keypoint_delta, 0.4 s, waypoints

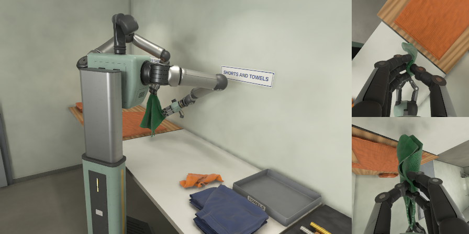R -63 485 1653, -78 55 29, -35 0 -94, 3, tips 0 -10 145, 23 2 145, 0 12 149, -23 -7 143. L -148 340 1687, -31 94 13, 36 -1 93, 3, tips 0 7 143, 23 -6 144, 0 -13 147, -23 -6 145. Base. Camera 722, 1 30 95, 100 -5 0

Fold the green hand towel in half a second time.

R493500503499499495503499504t500501499i500505501m500496497r500513503 L500500500499500496502499504t500492496i500501500m500509497r500502499 B500500500
